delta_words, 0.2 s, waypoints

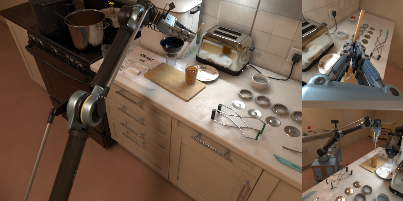R 174 561 1048, 88 42 -23, -30 10 -95, 6. Camera 858, -1 68 73, 100 2 0

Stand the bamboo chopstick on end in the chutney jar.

R right 18 up 3 away 8 tipnear 4 ccw 4 tipright 8 close 6
